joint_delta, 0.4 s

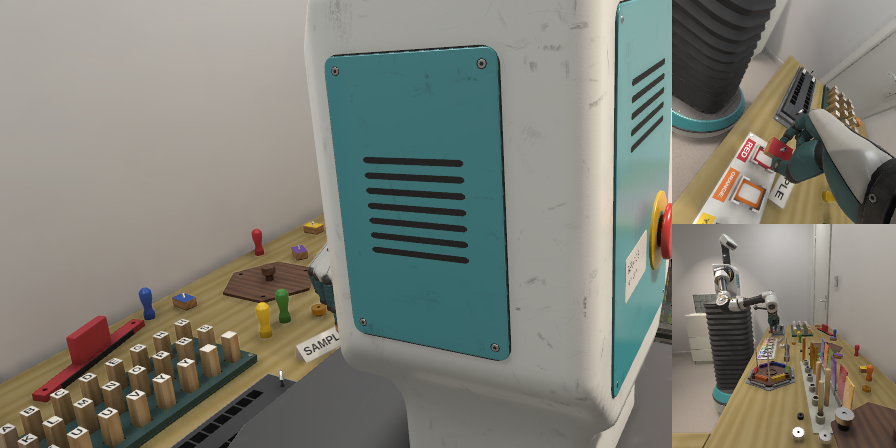R joints 15 46 88 84 -101 -84, 390 -396 71, 0 0 -100, 0 100 0, 11, tips 16 30 124, 17 67 125, 6 45 63, -10 43 56, -22 42 51. Torso joints 385. Base. Camera -167 381 546, 56 -77 -32, -82 -56 -10

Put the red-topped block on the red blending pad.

R495495487492506484489t502518495i502483494m500500500r500499500l500500500 B500500500
